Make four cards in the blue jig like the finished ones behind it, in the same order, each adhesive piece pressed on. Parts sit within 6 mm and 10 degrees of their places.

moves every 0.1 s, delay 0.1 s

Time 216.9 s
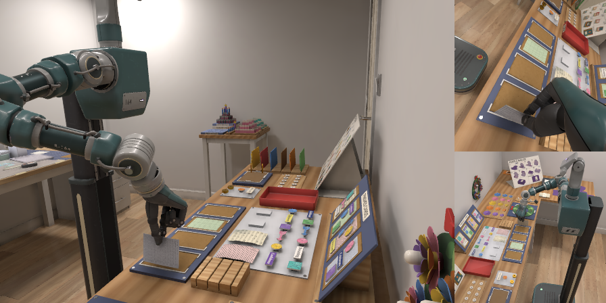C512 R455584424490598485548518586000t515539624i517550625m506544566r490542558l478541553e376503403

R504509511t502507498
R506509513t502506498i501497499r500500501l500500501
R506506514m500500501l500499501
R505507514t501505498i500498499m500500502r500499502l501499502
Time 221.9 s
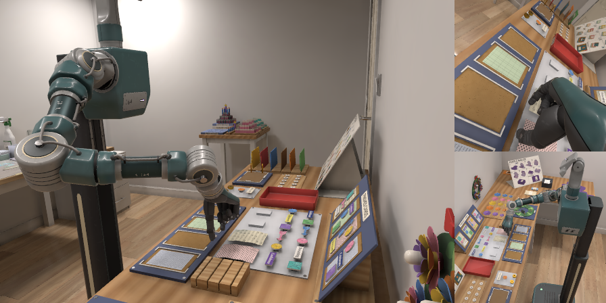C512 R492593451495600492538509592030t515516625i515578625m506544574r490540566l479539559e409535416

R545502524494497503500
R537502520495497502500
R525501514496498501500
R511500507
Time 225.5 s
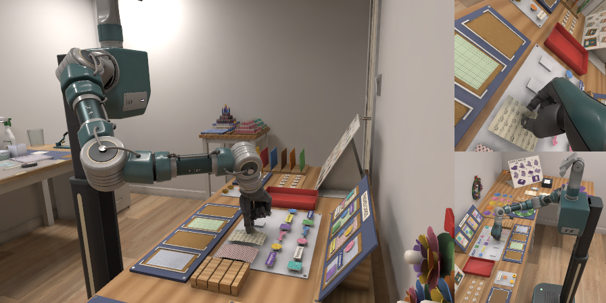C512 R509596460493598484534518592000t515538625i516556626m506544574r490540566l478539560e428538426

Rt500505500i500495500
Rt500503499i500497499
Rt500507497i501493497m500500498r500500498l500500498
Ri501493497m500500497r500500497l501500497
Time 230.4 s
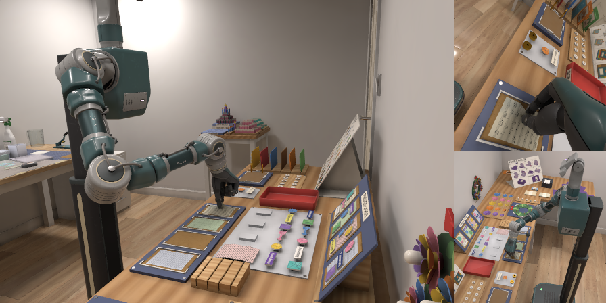C512 R487596507490598484547518586000t515540625i517551625m506544570r490541562l478540556e424551437

R499500500506498496500
R497500498512499493500
R496501497515500492500
R497502497514500492500
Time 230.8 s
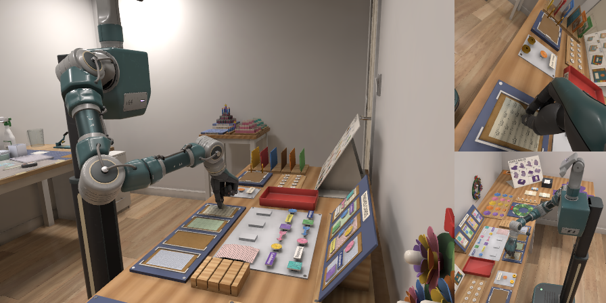C512 R487597507497600496546505589000t515540625i517551625m506544570r490541562l478540556e416550433

R499504498508500494500
R500506500
hold
R499504502500500501500
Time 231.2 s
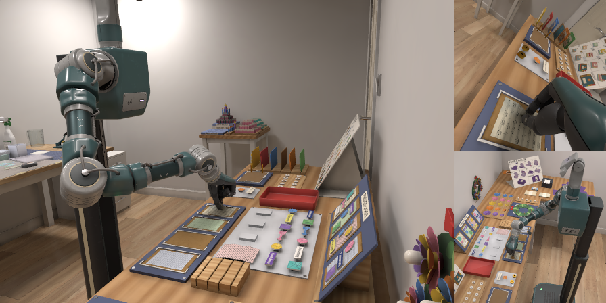C512 R487598507503600507546492588000t515540625i517551625m506544570r490541562l478540556e412551432

R499503501
Rt501505499
Rt500501500i500499500
R499504501t500499500i500501500
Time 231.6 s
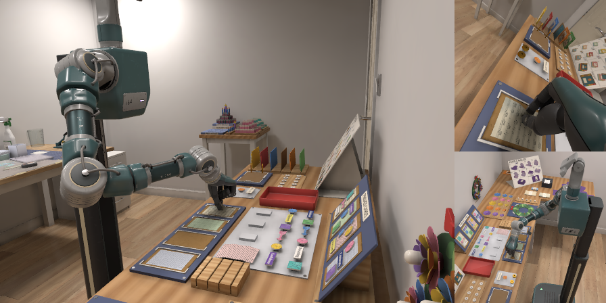C512 R487598507503600508546492588000t515540625i517551625m506544570r490541562l478540556e412550432

Rt500498500
Rt500497500i500502501
Rt500497500i499503501
Rt500493500i499508501m500500501r500500501
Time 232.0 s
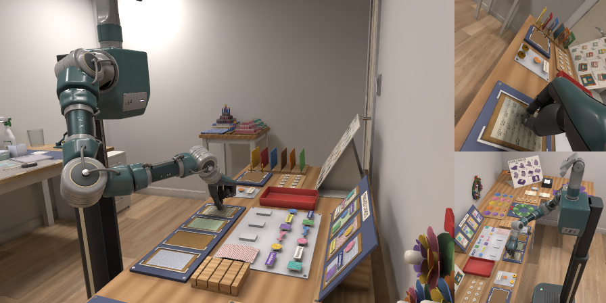C512 R487598507503600508546492588000t515539624i517552626m506544570r490541562l478540556e412551432

Rt500486500i498515499m500500503r500500502l500500502
Rt500485500i499512499m500500503
Rt500485501i500505498m500500503r500500502l501499502
Rt500486501i500501500
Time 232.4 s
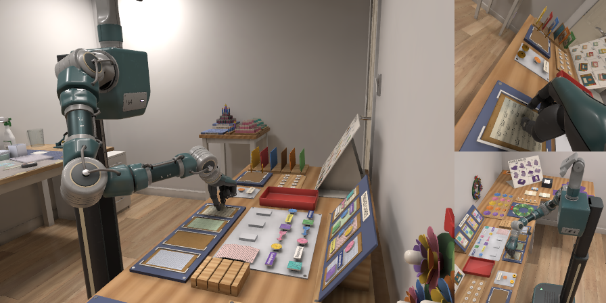C512 R487598507503600508546492588009t515530623i515564625m506544573r490541564l478539558e412551432

R498501501t500482501i500505500r500500502l500500501
R498497500t500476500i500511500r500499501l500500501
R499487498t500475499i500513500
R501476494499500500500t500488500
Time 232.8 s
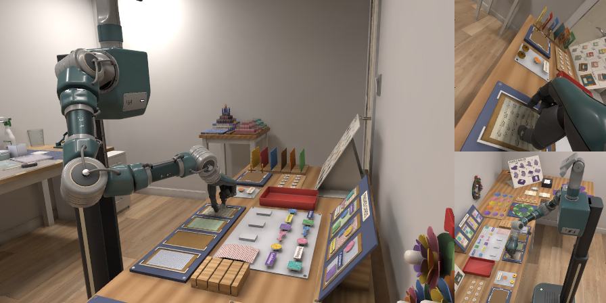C512 R487597506502600507546492588032t516510624i516572625m506544574r490540566l479539559e412550431

R504479478497499501500t499505501
R507491459495497502500t500513502
R508500448495497503500t500511501
R509502447495497503500t500506500
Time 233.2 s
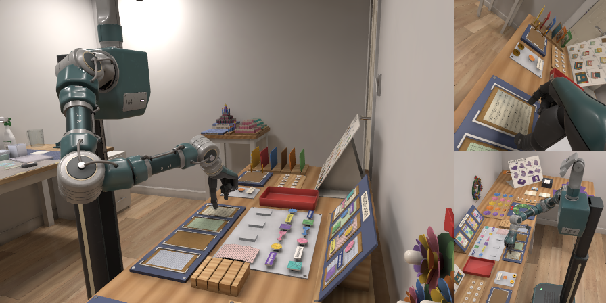C512 R490591491500600502543498590032t515513625i515578626m506544574r490540566l479539560e413543424

R509503447495497503500
R509503447494497503500
R509502447494497503500
R509502448494497502500
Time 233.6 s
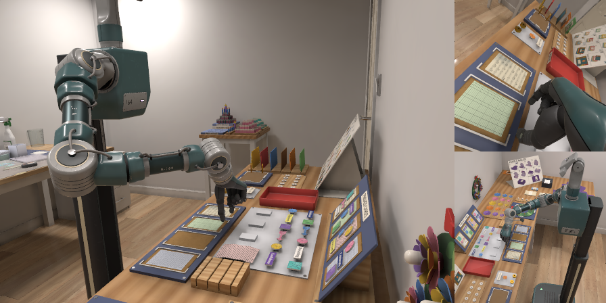C512 R494592470497600495540506592030t515516624i515578626m506544574r490540566l479539560e415536419

R509503448494497502500
R508503448494497503500
R507501455495498503500
R506501465496498502500
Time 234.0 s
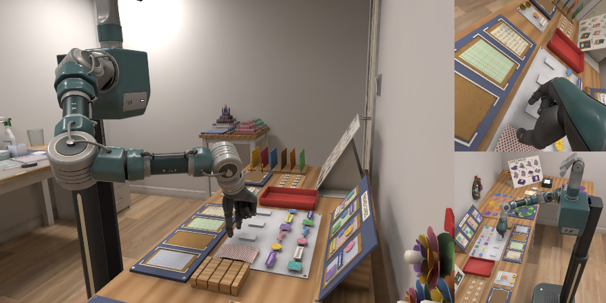C512 R500593445493599486535515593030t515516624i515578626m506544574r490540566l479539560e418532417

R503500480
hold
hold
hold
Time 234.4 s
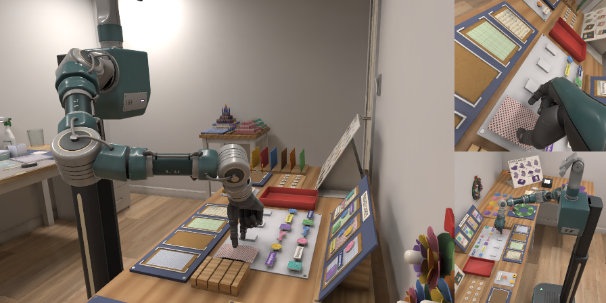C512 R501593439493598484533517593030t515516624i515578626m506544574r490540566l479539560e420531416

R500506501499500500500
R500512501
R500513502
R499509501
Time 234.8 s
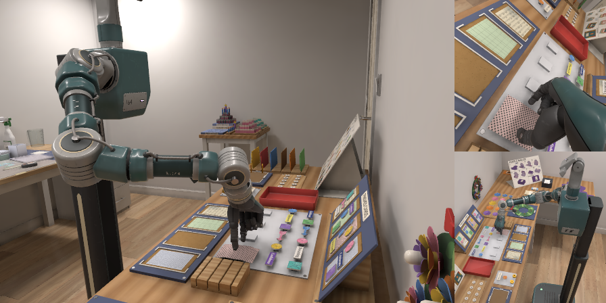C512 R501597439493598484533518593030t515516624i515578626m506544574r490540566l479539560e420532418

R498505499
R498501498
R498499498i499499500
R498497499
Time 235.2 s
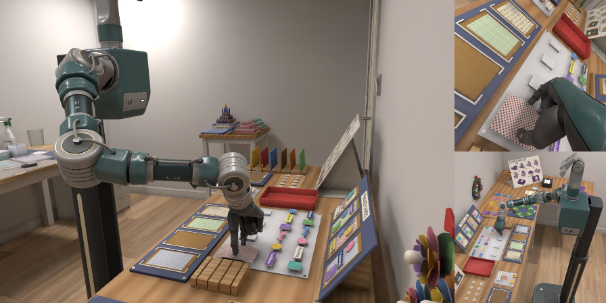C512 R501598439493598484533518593030t515516624i515579625m506544574r490540566l479539560e420533418

R498495499
R499494499
R498494499
R498494498i501497500
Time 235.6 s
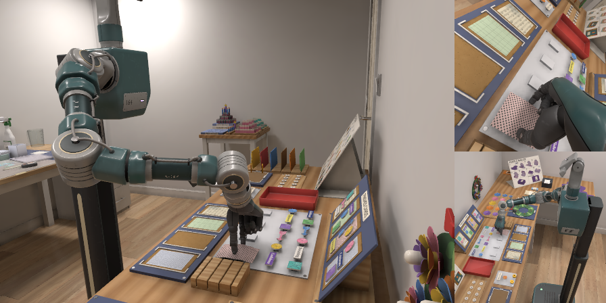C512 R501597438493598484533518593031t515516624i514580626m506544574r490540566l479539560e419532417

hold
R499498500
Rt500502500i500497500
Rt500503500i500496500
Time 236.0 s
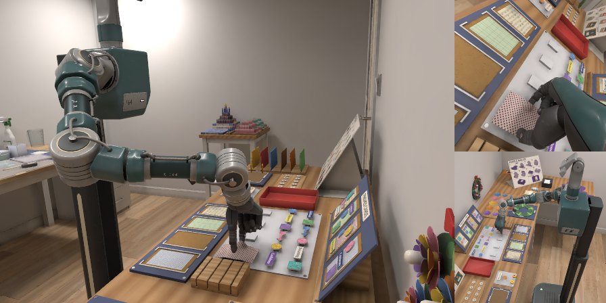C512 R500595437493598484533518593029t515516624i515576626m506544574r490540566l479539560e419531416

R499500501t500507499i500493499m500500497r500500497l500500498
Rt500501500i500499500m500500501r500501500l501500500
Rt500501500i500498500m500500501r500500501l500500501
Rl500500501
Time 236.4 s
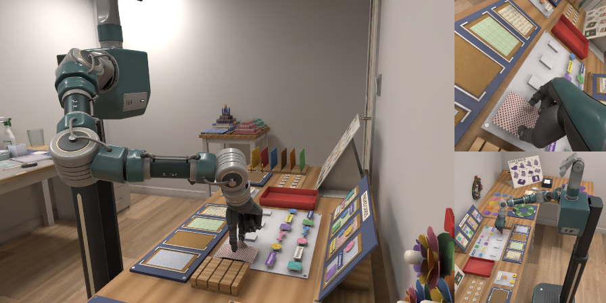C512 R500596437493598484533518593023t515520624i515572625m506543573r490540565l479539559e419531416

R500500501t500505499i500494499m500500498r500500499l500500498
Rt500504500i500496500m500500501r500501500l501500500
R500501502t500506500i500496500m500500501r500500501
R500501503t500503501i500497501r500500501l500500501
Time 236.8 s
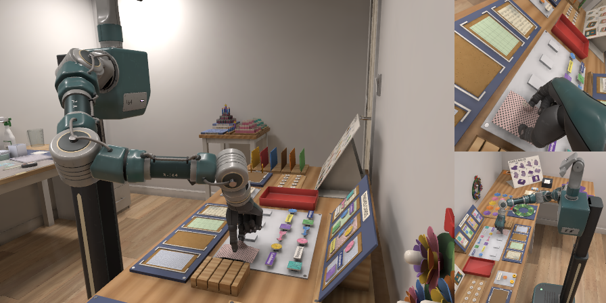C512 R500596437493598484533518593017t515524624i515568625m506543574r490540565l479539559e419532416

R500500504t500503500i500496500
R500500505t500504500i500495500
R501500505t500504500i500494500
R501500504t500504500i500495500
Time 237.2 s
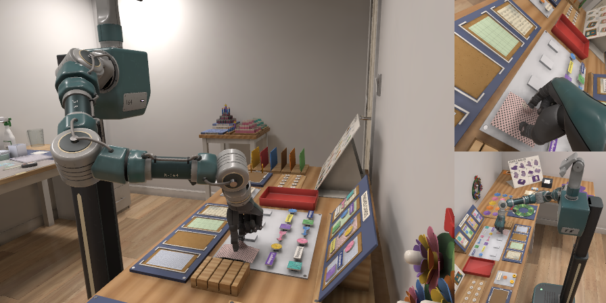C512 R501596438493598484533518593009t515529624i516562626m506543574r490540566l479539560e419532417

R501500503t500504500i501494500
R500500504t500504500i501494500
R500499504t500504500i501494500
Rt500504500i501494499
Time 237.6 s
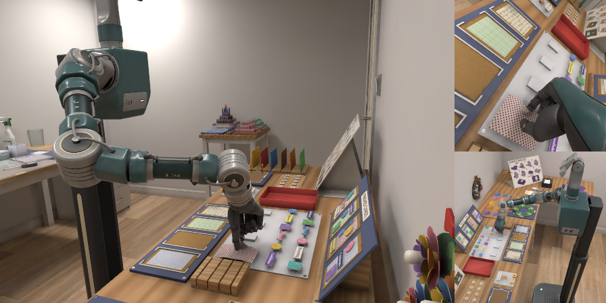C512 R501597439493598484533518593001t515534624i516555626m506543574r490540566l479539560e420532417

R500500501t499504500
Rt500504500
Rt500505500
Rt500502500
